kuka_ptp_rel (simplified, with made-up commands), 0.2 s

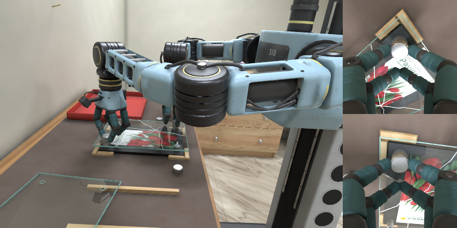R joints 83 35 -85 118 85 -94 -14, 377 -71 816, 0 0 -100, -13 99 0, 19, tips 19 -18 130, 19 18 131, -19 6 127, -19 -6 127. L joints 81 14 -77 68 -102 96 12, 549 49 815, 0 0 -100, 76 -65 0, 19, tips 18 17 130, 19 -18 131, -19 -6 127, -19 6 127. Torso joints 562. Base. Camera 409 670 1118, -4 -94 -35, -100 2 7

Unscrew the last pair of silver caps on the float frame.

R: PTP_REL {A1 0.92, A2 -1.28, A3 -0.88, A4 -0.03, A5 0.57, A6 0.54, A7 -23.52}
R: GRIP(4.4)
L: PTP_REL {A1 -0.14, A2 -1.84, A3 1.12, A4 -3.35, A5 -1.12, A6 0.29, A7 23.41}
L: GRIP(4.0)
SET_torso({t1 -0.8})
